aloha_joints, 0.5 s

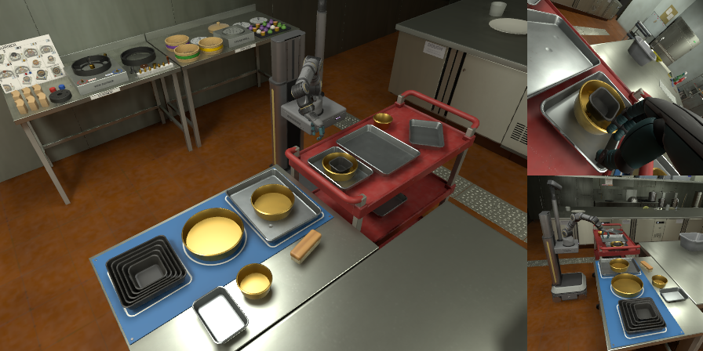R joints 40 32 -14 61 39 67 -60, 480 -342 998, 0 0 -100, 100 1 0, 24, tips 13 21 105, 18 58 106, 3 57 105. Torso joints 433. Base. Camera 1504 -1319 1990, -63 41 -66, 58 81 -5
[0.703, 0.552, -0.239, 1.058, 0.675, 1.177, -1.038, 0.30, 0.013, 0.021, 0.105, 0.018, 0.058, 0.106, 0.003, 0.057, 0.105, 0.433, 0.000, 0.000, 0.000]

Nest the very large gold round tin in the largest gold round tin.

[0.703, 0.551, -0.239, 1.058, 0.674, 1.177, -1.038, 0.30, 0.013, 0.020, 0.104, 0.018, 0.058, 0.106, 0.003, 0.058, 0.106, 0.433, -0.008, 0.148, 0.000]
